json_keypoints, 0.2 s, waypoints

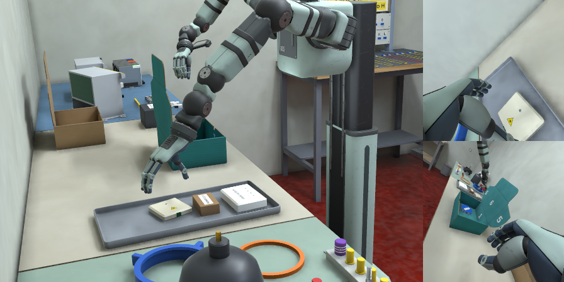R 398 -341 202, 1 32 -95, 59 77 26, 26, tips 12 20 105, 18 59 106, 4 58 106, -11 59 102. L 635 414 81, 0 1 -100, -94 -33 0, 81, tips 12 17 100, 18 -96 100, 3 -96 102, -11 -97 99. Base. Camera 824 1570 537, -25 -92 -29, -96 27 -5
{"right": {"points": [396.9, -379.1, 315.5, 384.7, -358.5, 195.7, 411.5, -323.6, 207.7], "thumb": [12.4, 20.2, 104.8], "index": [17.6, 58.5, 105.5], "middle": [3.5, 58.5, 105.5], "ring": [-10.5, 58.5, 101.8]}, "left": {"points": [635.0, 413.4, 200.8, 587.1, 397.6, 80.9, 682.1, 430.7, 80.8], "thumb": [12.3, 16.9, 100.0], "index": [17.9, -96.2, 100.0], "middle": [3.1, -96.5, 101.5], "ring": [-10.9, -96.7, 98.6]}, "base": [0.0, 0.0, 0.000]}

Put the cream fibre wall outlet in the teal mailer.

{"right": {"points": [397.5, -378.7, 315.4, 385.3, -357.9, 195.7, 412.0, -323.3, 207.5], "thumb": [13.0, 21.1, 104.4], "index": [17.6, 58.0, 105.8], "middle": [2.7, 58.4, 105.4], "ring": [-10.5, 58.6, 101.7]}, "left": {"points": [635.2, 412.9, 156.8, 587.6, 397.0, 36.8, 682.6, 430.1, 36.8], "thumb": [12.3, 17.1, 99.9], "index": [17.8, -95.9, 100.6], "ring": [-10.9, -96.8, 98.6]}, "base": [0.1, 0.0, 0.000]}
